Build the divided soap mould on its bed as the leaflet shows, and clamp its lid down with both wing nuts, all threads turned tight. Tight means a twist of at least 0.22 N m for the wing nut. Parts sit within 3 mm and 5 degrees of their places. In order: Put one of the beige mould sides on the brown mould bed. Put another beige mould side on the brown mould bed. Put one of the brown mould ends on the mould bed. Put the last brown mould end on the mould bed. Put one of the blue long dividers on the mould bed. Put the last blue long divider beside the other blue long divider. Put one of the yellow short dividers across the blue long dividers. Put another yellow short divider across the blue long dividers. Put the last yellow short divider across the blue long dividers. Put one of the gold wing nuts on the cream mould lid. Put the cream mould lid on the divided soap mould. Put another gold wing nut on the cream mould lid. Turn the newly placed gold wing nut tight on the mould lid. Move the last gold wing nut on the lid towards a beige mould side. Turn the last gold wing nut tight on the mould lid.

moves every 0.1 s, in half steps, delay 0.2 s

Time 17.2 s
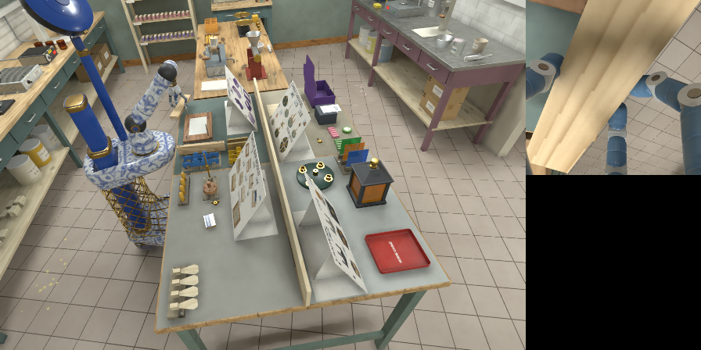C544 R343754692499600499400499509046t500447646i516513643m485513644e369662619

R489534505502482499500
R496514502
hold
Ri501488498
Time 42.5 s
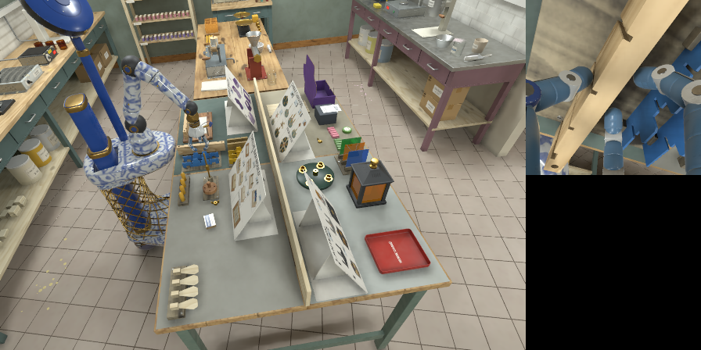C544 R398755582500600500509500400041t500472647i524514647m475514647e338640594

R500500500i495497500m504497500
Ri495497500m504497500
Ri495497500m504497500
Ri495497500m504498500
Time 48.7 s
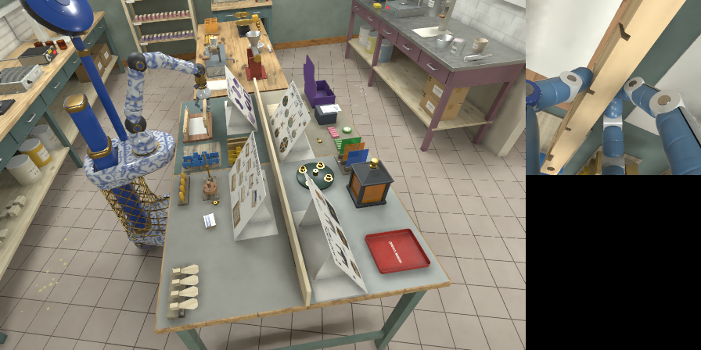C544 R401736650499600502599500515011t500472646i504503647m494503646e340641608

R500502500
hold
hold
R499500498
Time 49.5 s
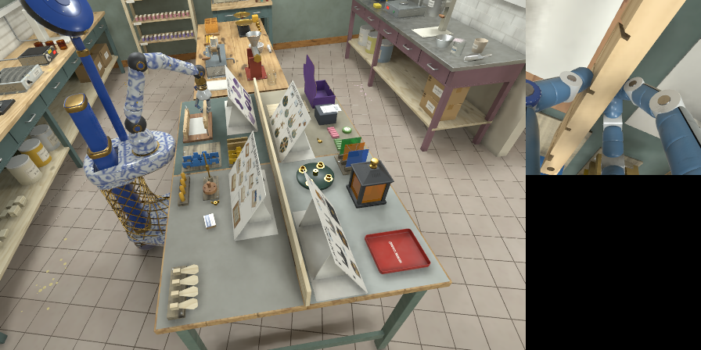C544 R401738650499600502599500515011t500472646i504503647m494503646e340642608

R500502500
R500500500
hold
hold
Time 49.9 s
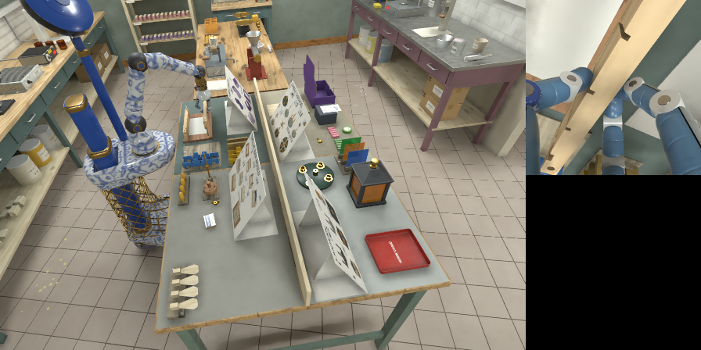C544 R401739650499600502599500515011t500472646i504503647m494503646e340642608

R499500498503500501500
R501506497507500501500
R501508497510500502500
R499508498508500503500
R499510498505500502500
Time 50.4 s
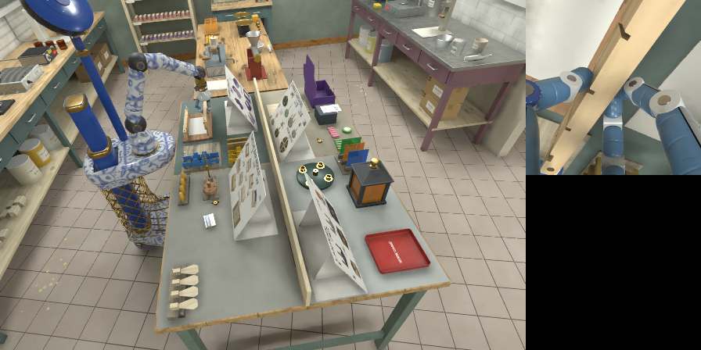C544 R401740650499600505599500515011t500472646i504503647m494503646e341642608

R499510498
R500510500
R500510500
R500510500
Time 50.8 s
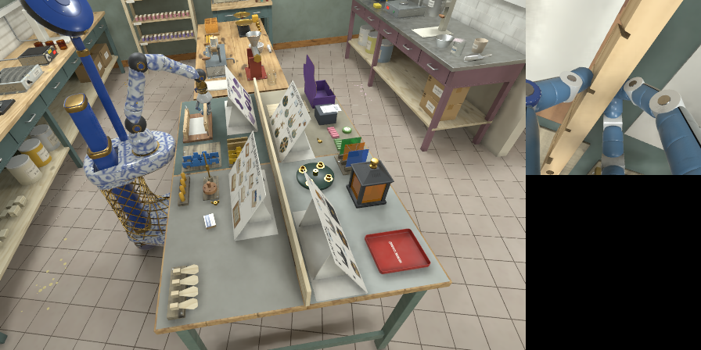C544 R401742650498600508599501515011t500472646i504503647m494503646e341642607

R500508500
R500508500
R500508500
R498510501
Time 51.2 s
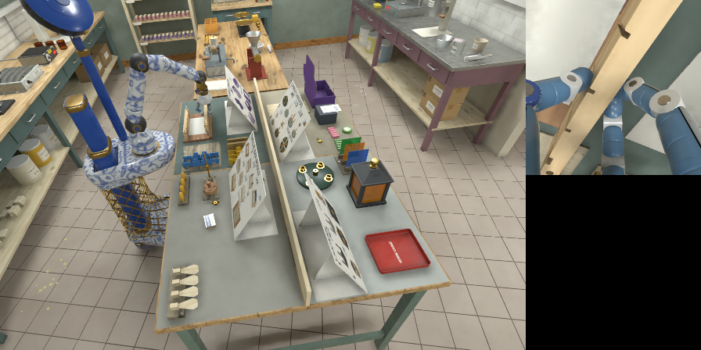C544 R401744650498600508599501515011t500472646i504503647m494503646e342642608

R497510499
R499510498
R500510500
R500510500
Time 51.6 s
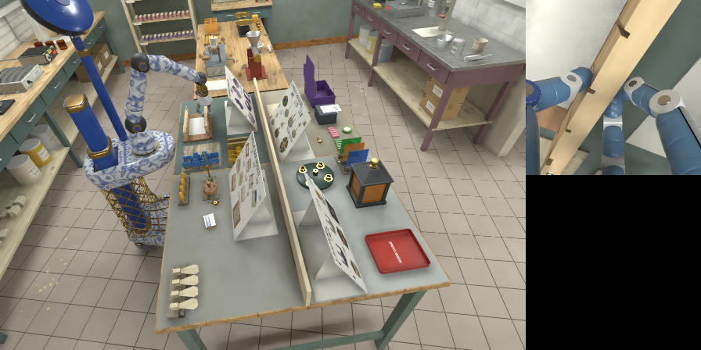C544 R401747650498600508599501515011t500472646i504503647m494503646e343643608

R500508500
R500508500
R500510500
R500510500
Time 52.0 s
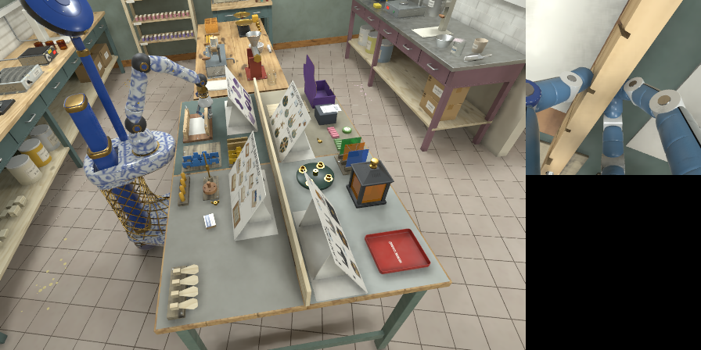C544 R401749650498600508599501515011t500472646i504503647m494503646e344643609

R500510500496500500500
R501508502493500499500
R501508502493500499500
R500506500
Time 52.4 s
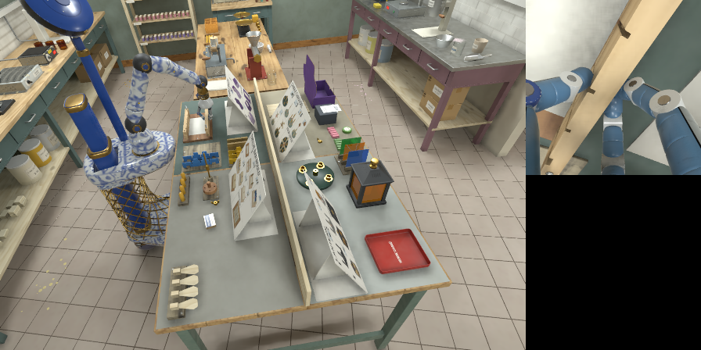C544 R401751650498600507599501514011t500472646i504503647m494503646e346644610

R500504500497500499500
hold
R500498500500500500500
hold
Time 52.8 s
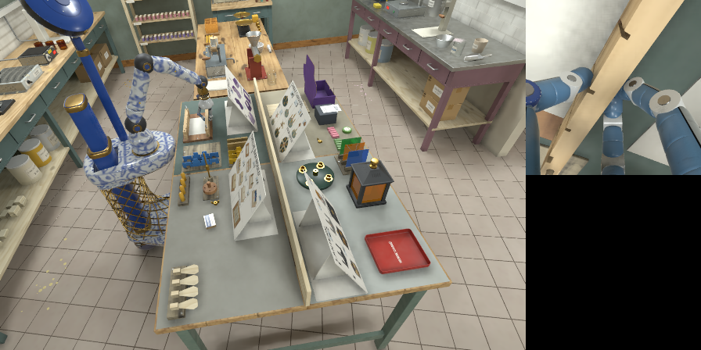C544 R401753650499600503599501514011t500472646i504503647m494503646e346645611

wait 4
Ri480488485m518490487
R500502500t500507498i490494494m509495495
Rt500499500i500500501m500500501
Ri501501500m499501500
Rt500499500i501501500m499501500
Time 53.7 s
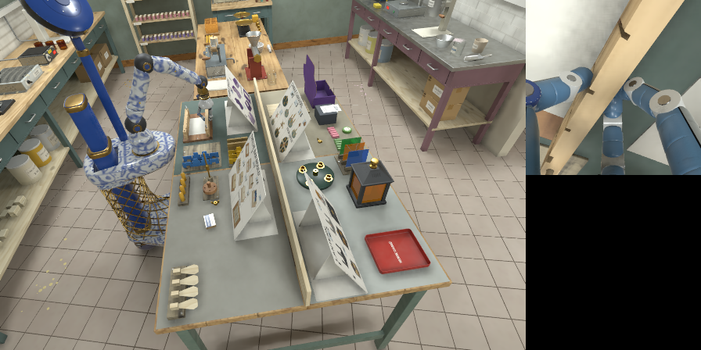C544 R401753650499600503599501514011t500471646i505503647m494503646e346645611

Rt500498500i502501499m499501499
Rt500497500i503501499m498501499
Rt500490500i512507499m488507500
Rt500490500i520511499m482510500
Rt500494500
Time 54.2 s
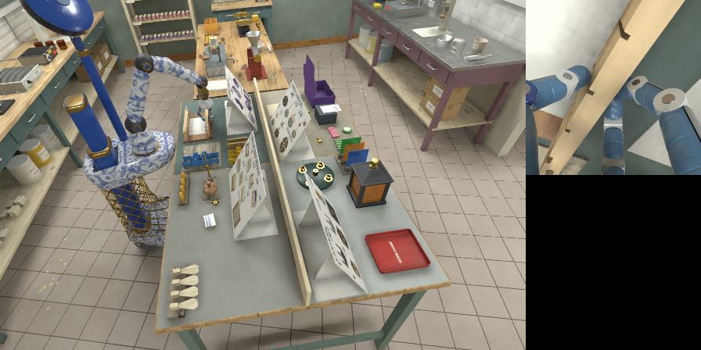C544 R401753650499600503599501514017t500468646i507505647m491505646e346645611

Rt500499500i512507500m490506500
R499498498t500503500
R497496499t500504500
R497480499t500505500
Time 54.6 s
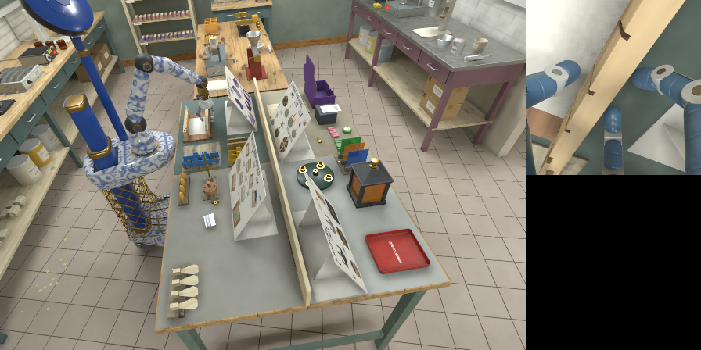C544 R401753650499600503599501514049t500460646i525515646m475514646e346645611

R497458499t500501500
R508450479502486499500t500505500i497498500m503499500
R522460448500466500500t500505500
R534470425499454498500
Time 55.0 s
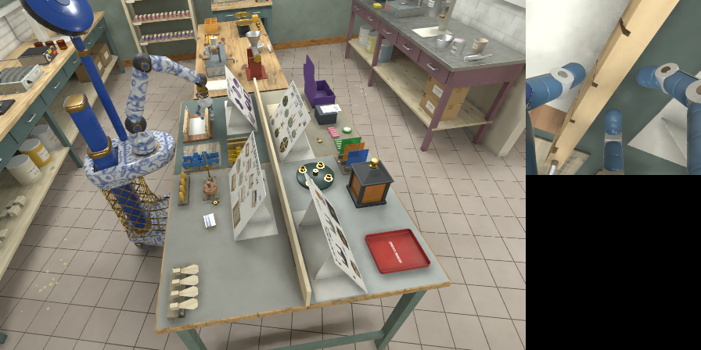C544 R401749650499600504599501514049t500464646i527516646m474515646e344643610

R538474416499448498500t500505500
R541478413499444498500t500501500m501499500
R545482411497442499500t500505499i493496498m507496498
R551488415497440497500t500502500i499500500m500499500
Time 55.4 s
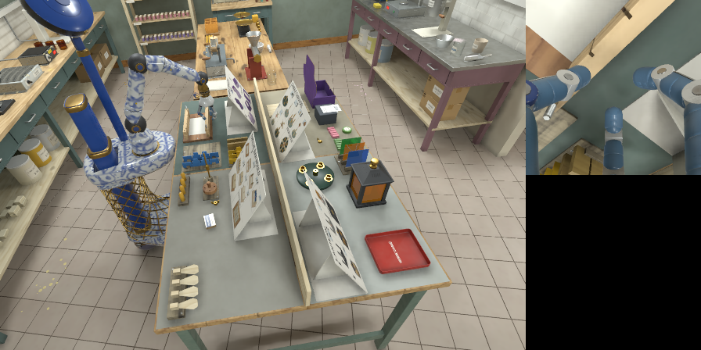C544 R407741636499600504590499544041t500470646i524514646m476514646e342642604

R559492422497440497500t500506498i494496498m506496498
R565500430497442499500t500500501i503501501m497502501
R571506434499440498500
R576512440499440498500t500498501
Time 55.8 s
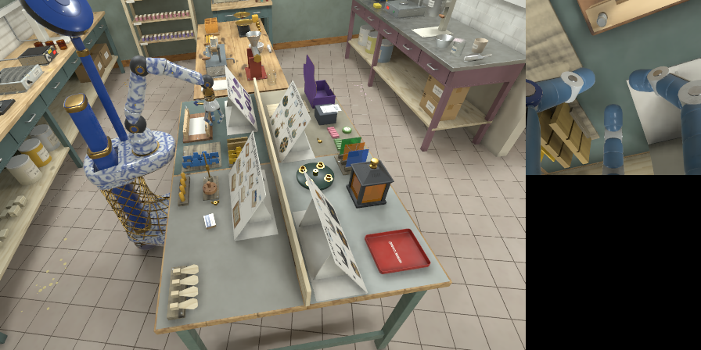C544 R418738618499600502562499579034t500474646i521512645m479512645e347643599

R580518450498442496500m498501501
R581522456497446497500
R577524458497450497500
R565526465499456498500
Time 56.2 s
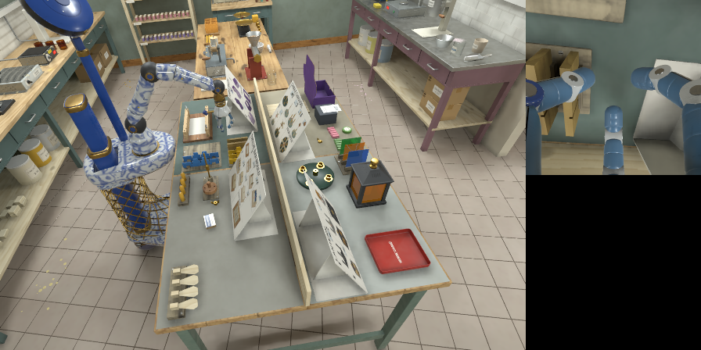C544 R434740605499600501522499598037t500473647i523513646m477513646e360650594

R550526475499466498500
R529520487499480498500
R511508495
R502500499
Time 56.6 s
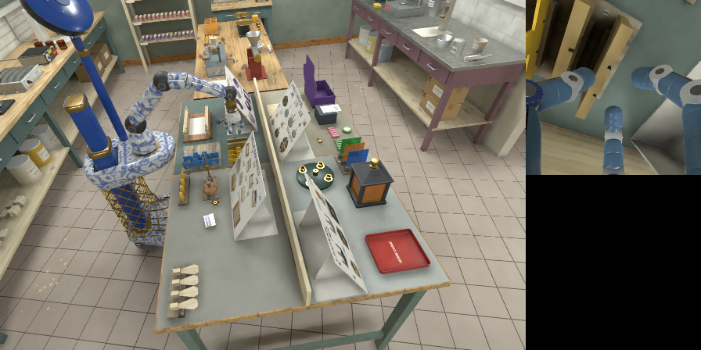C544 R448746597498600500490500599038t500473646i523513646m477514647e372660590

hold
hold
hold
R500516504
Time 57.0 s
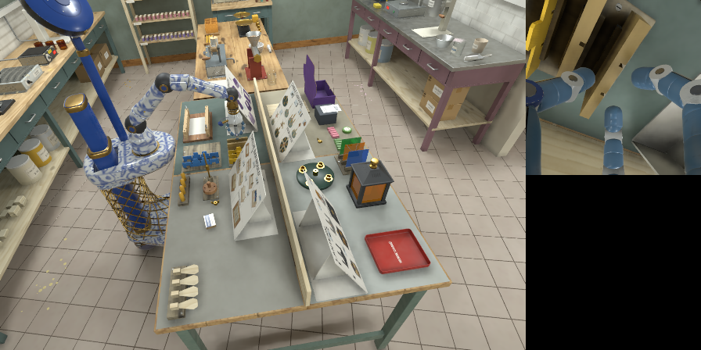C544 R450747596499600500486500599038t500473646i523513646m477514647e373661589

R501532506502500499500t500502500i498499500m503498500
R502538504t500505500i496498500m505497500
R500532500
R500518500t500505500i496498500m505497500
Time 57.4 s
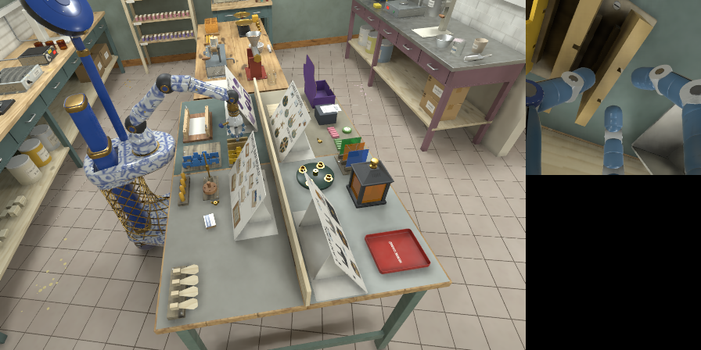C544 R450751597500600500486499599036t500474646i523513646m478513647e374662589

R500506500t500505500i496498500m505497500
Rt500505500i496498500m505497500
Rt500505500i496498500m505497500
Rt500499500i496498500m505497500
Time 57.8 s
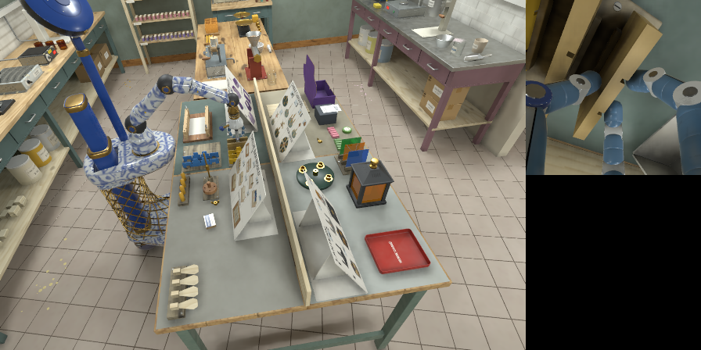C544 R450755597500600501486499599024t500480647i518510646m484510647e375663589

Rt500499500i496498501m505497500
R498500501i496498500m505497499
Ri496498500m506497499
Ri495497500m501499500
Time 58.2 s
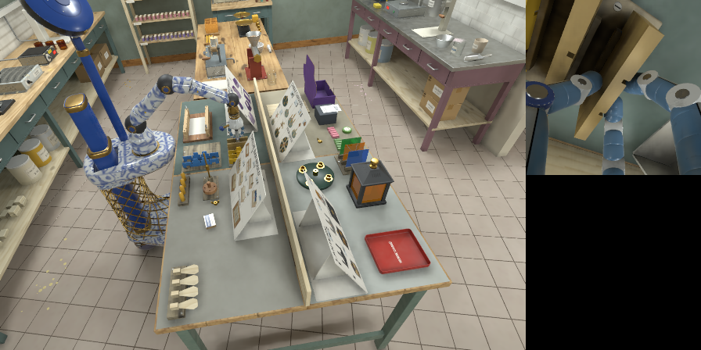C544 R450755597500600501486499599017t500480647i514508647m489507647e375663589

Ri495497500m499500500
Ri495497500
Ri494497499
Rt500504498i496497497m504497498
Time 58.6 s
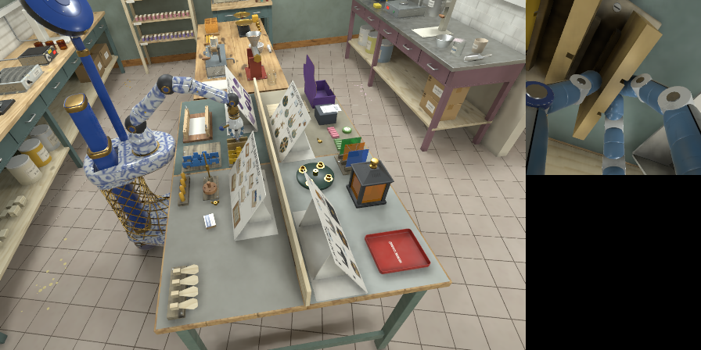C544 R450755597500600501486499599012t500480647i509506647m491506647e375663589

Rt500510496i490493493m511493494
Rt500515493i485490488m517490489
Rt500517492i483489487m517490488
R500496500i484489488m517490488
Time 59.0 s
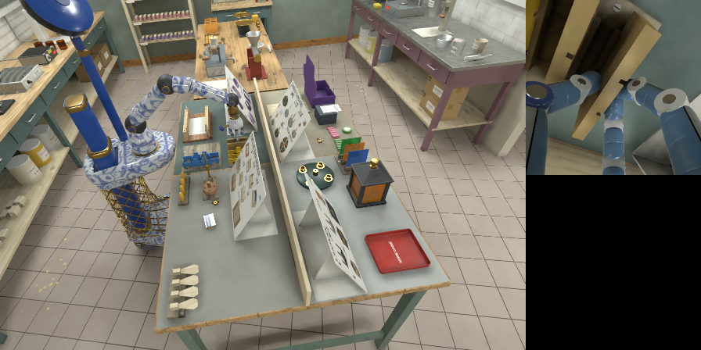C544 R450755597500600501486499599007t500481647i505504646m493505646e375663589

R500486500
R495472503
R469462514
R442458527
R423456534
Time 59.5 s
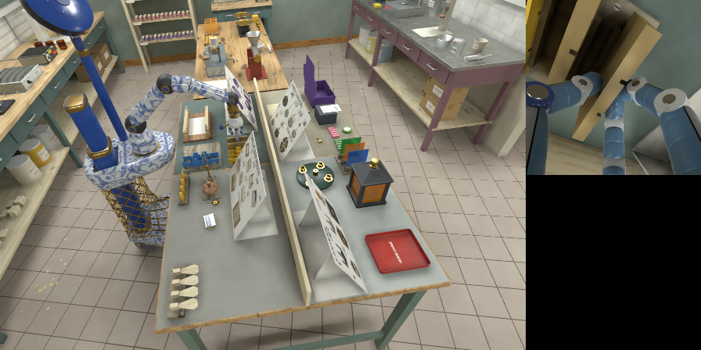C544 R450752597500600501486499599006t500482646i505504645m494504645e374662589

R415456535
R412458539
R410460539
R412460539
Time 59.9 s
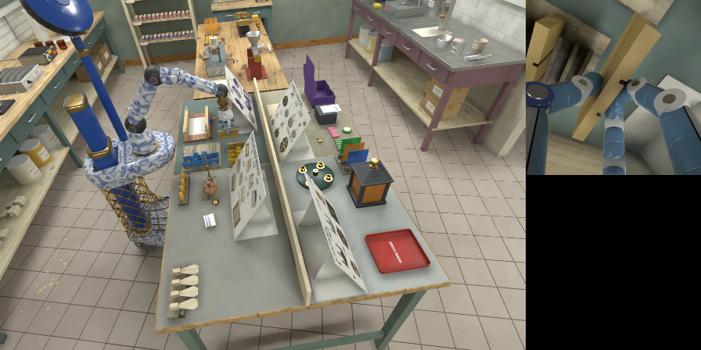C544 R435743603501600501487500599006t500482646i505504645m494504645e360650592

R410462539
R410464539
R408466540
R408468540
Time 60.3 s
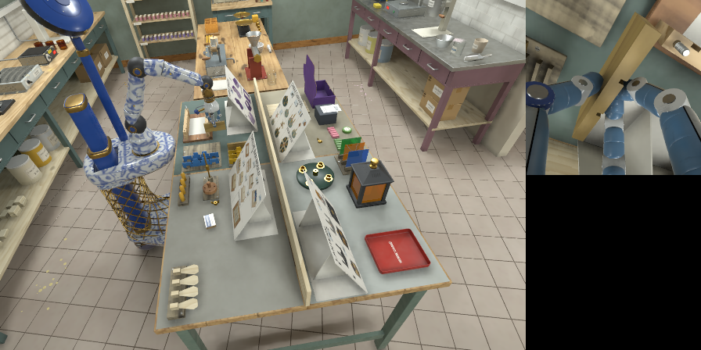C544 R415735612501600500486500599006t500482646i505504645m494504645e342641595

R410476539
R418498536
R430518530
R454534519
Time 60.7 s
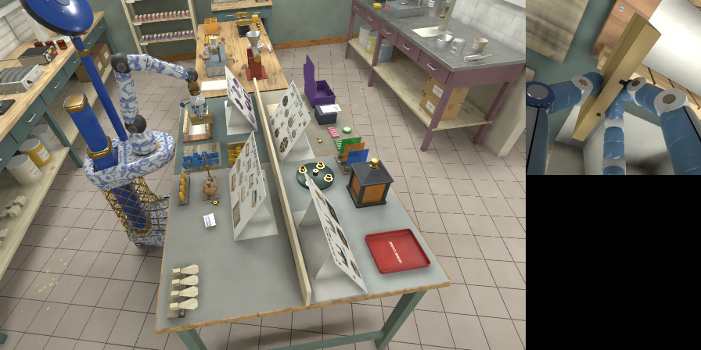C544 R396729620501600500487500599006t500482646i505504645m494504645e324637596

R478540510500500500500
R493528503
R498510501
hold
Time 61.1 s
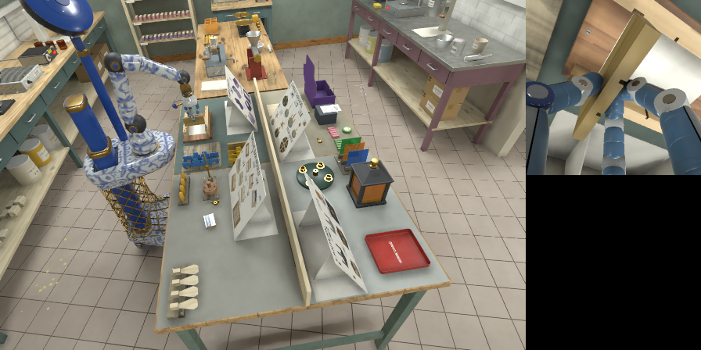C544 R385735625501600500487500599006t500482646i505504645m494504645e318636597

hold
R500504500498500496500
R500508500498500492500
R501508502
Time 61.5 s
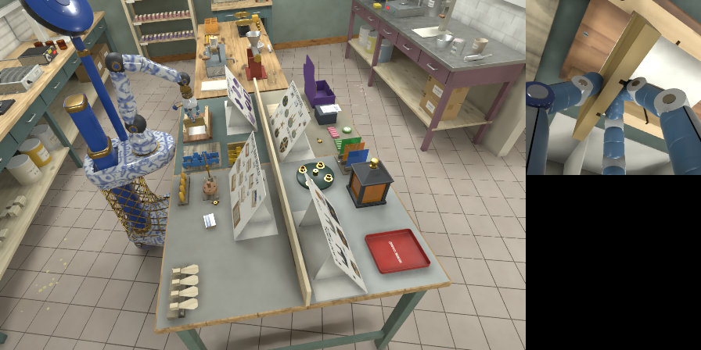C544 R385737625501600500487500599006t500482646i505504645m494504645e319636597

R500508500499502498500
R497508499
R496504500
R498502501
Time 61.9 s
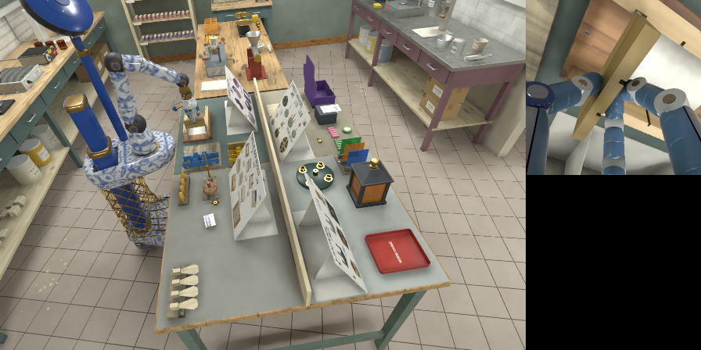C544 R385738625504600499487501599006t500482646i505504645m494504645e318636597

R502504499500500504500
R504504500499500507500
R504504500499500507500
hold
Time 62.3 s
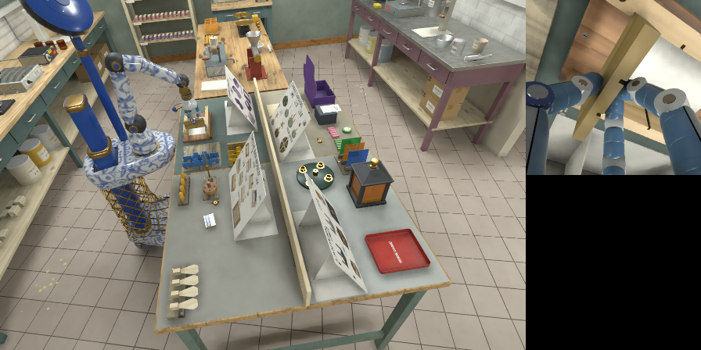C544 R385740625503600499487501599006t500482646i505504645m494504645e319636597

hold
hold
R500512500
R500522500
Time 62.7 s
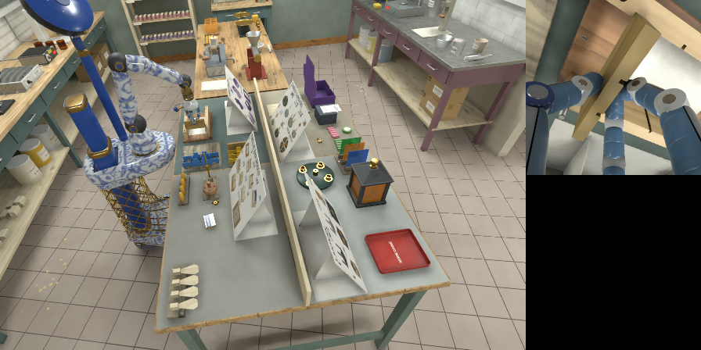C544 R385740625500600499487501599006t500482646i505504645m494504645e322636597

R502526499
R499526498
R499526498
R500526500
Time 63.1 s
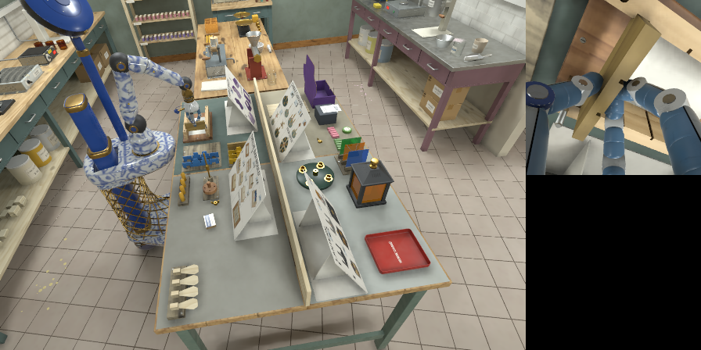C544 R385744625500600498487501599006t500482646i505504645m494504645e324637597

R500526500
R500524500
R500518500
R500512500
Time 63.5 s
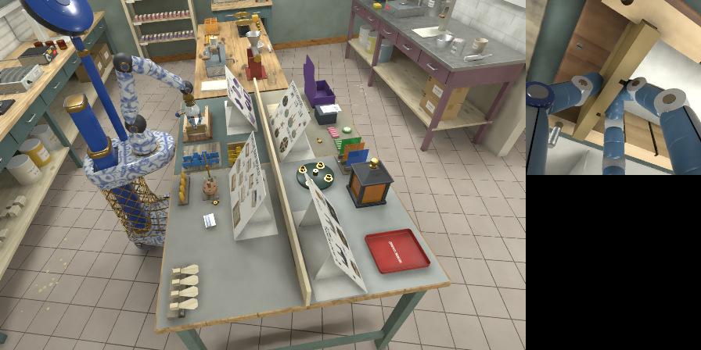C544 R385750625500600498487501599006t500482646i505504645m494504645e328637598

hold
hold
R500502500t500512495i488492492m512492492
R500504500t500504499i496497498m504497498
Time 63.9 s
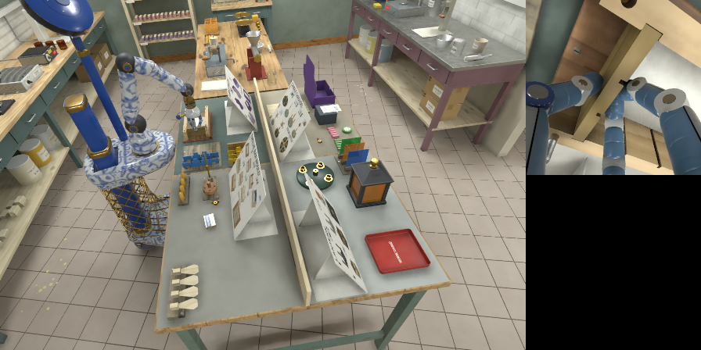C544 R385753625500600498487501599006t500482646i505504645m494504645e330638598

Rt500499500i501500500m499500500
Rt500499500i501501500m499501500
Rt500498500i502501500m499501500
Rt500498499m498501499
Rt500495500i507503500m494503500
Rt500492500i516508500m487507501
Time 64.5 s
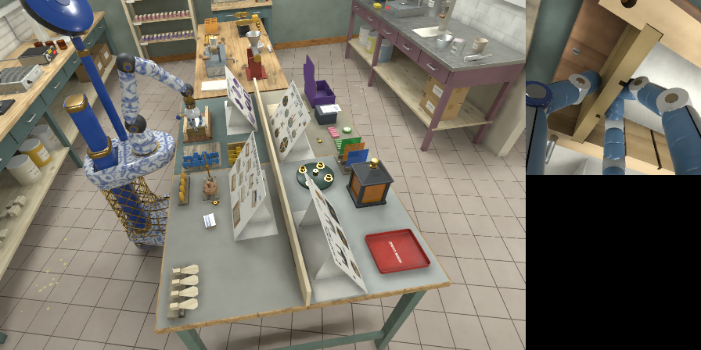C544 R385753625500600498487502599010t500479647i507506646m492506646e331638598

Rt500494500i514507500m488506501
R501498497t500498500i509505501
R500492496t500502500
R500474496t500503500i501500501
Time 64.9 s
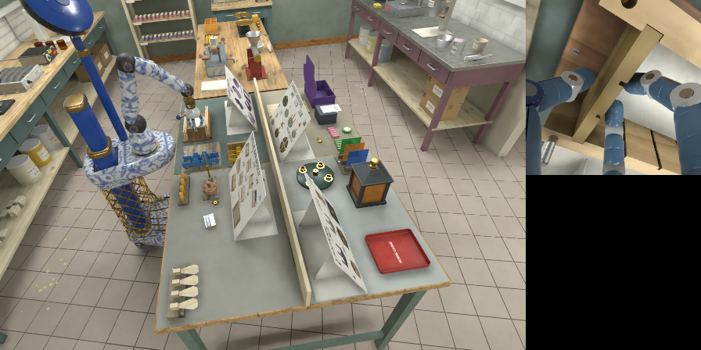C544 R385753625500600498487501599031t500472647i518511646m483511646e331638598

R503454497t500501500i502501500m497501500
R515438491
R534434482t500499500
R560450468i501500500
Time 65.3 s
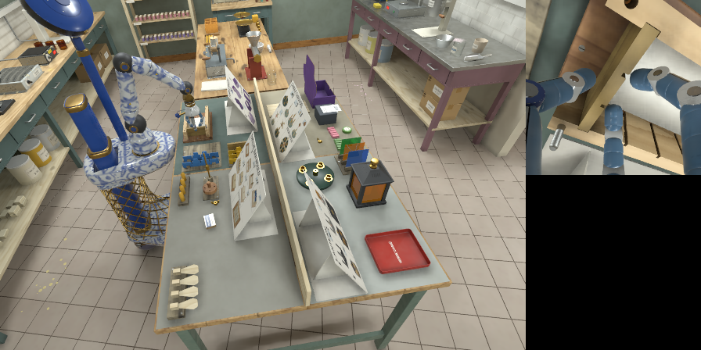C544 R386748624500600499487501599035t500474647i522513647m479513646e327637597

R578472455
R591490449500498500500
R593502448
R592508446
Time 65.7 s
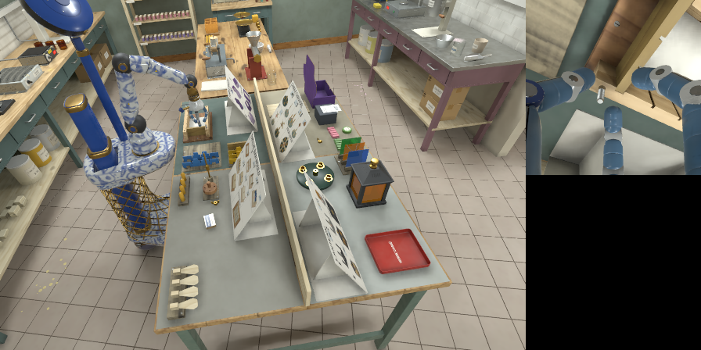C544 R397737618500600499487501599038t500473647i523513646m477513646e329637596

R592512446
R591514449501500497500
R591514449
R590516447
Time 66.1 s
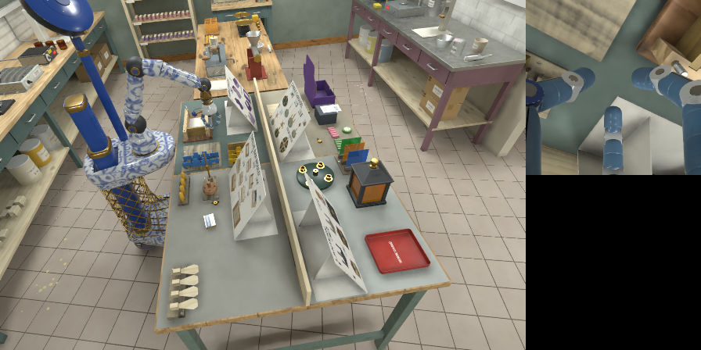C544 R417738606499600499486501599038t500473647i523513646m477513646e345642594

R588518448
R586518451
R579520457
R565522465
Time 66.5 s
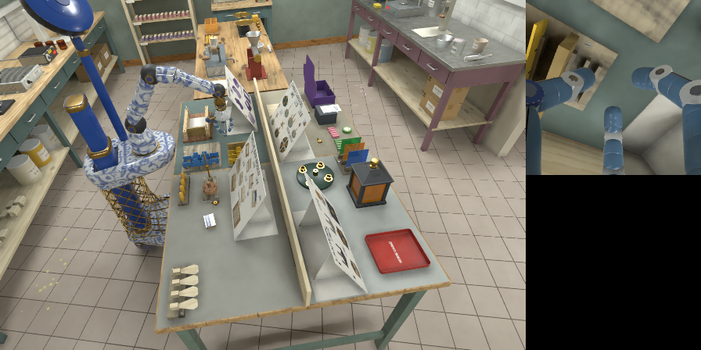C544 R436741595499600500486500599038t500473647i523513646m477513646e361651589

R547524474
R526516486
hold
hold
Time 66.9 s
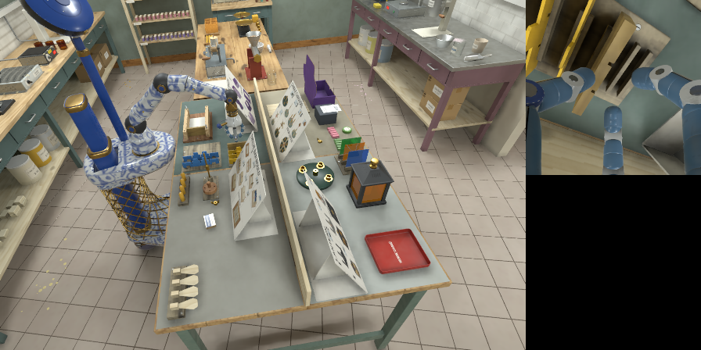C544 R450746587499600500486500599038t500473647i523513646m477513646e373661586

hold
hold
R500516500
R500532500503500501500t500503500i498499500m502499500
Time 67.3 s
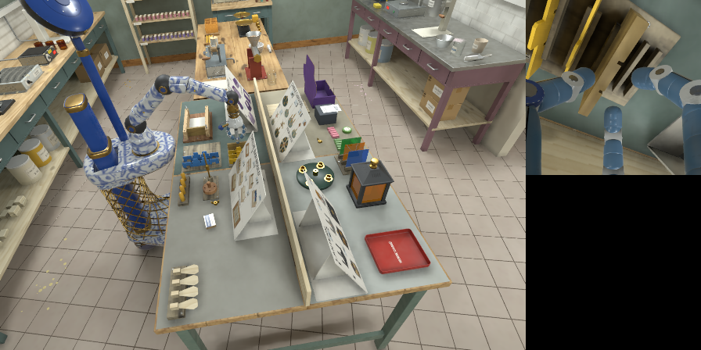C544 R451746587500600500486500599038t500473647i523513646m477513646e373661586

R500538500t500505500i496498500m504498500
R500534500t500505500
R500520500t500505500i496498500m504498500
R500506500t500505500i496498500m504498500
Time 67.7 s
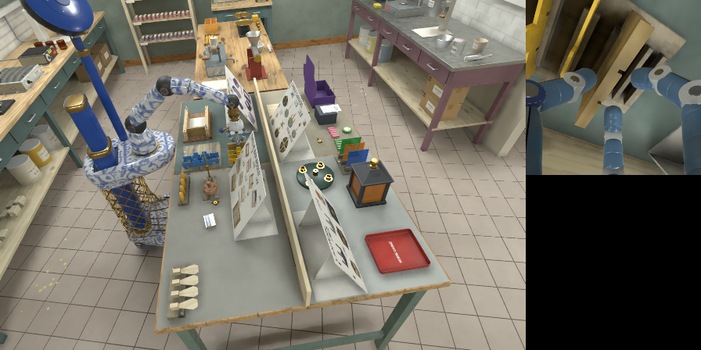C544 R452752587500600501486499599034t500476647i522513647m478513646e375663585

Rt500505500i496498500
Rt500505500i496497500m504498500
Rt500501500i496497500m504498500
Rt500500499i496497500m504498500
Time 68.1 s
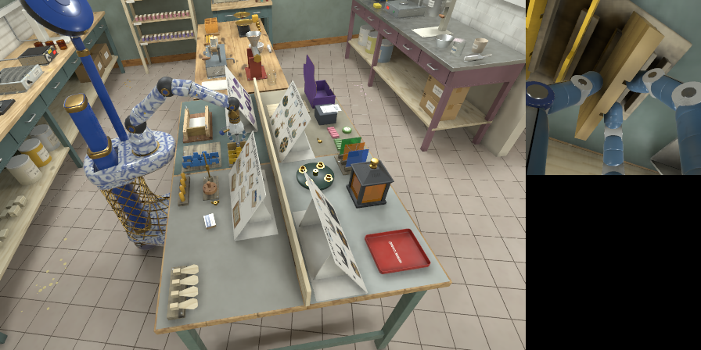C544 R452754587500600501486499599024t500481647i517510647m482510646e376664585

Ri496497500m504498500
Ri495497500m504498501
Ri495497500m504498500
Ri495497500m504497500
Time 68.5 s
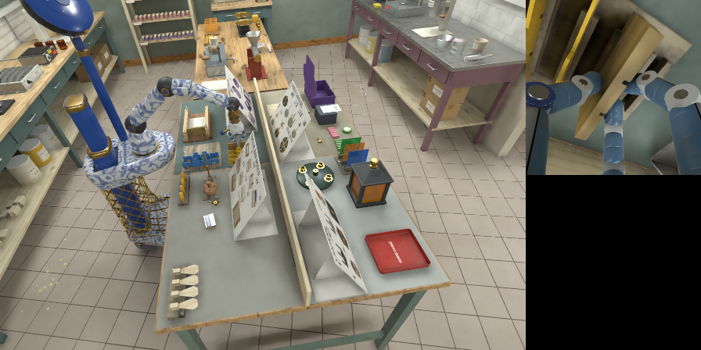C544 R452754587500600501486499599017t500481647i513508647m486508646e376664585

Ri494496499m505497499
Rt500501500i494496499m502498500
Rt500504499i495497497m503497498
Rt500510496i490493493m509494494
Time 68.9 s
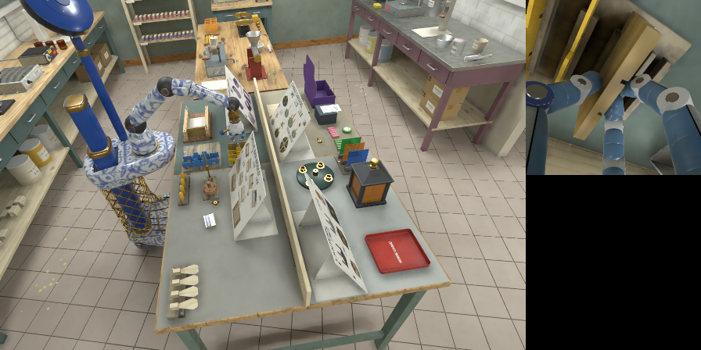C544 R452754587500600501486499599011t500480647i508505648m491506647e376664585

Rt500516492i485490488m516490489
Rt500517491i485489488m516490488
R500498500t500517492i485489489m517490489
R500486500
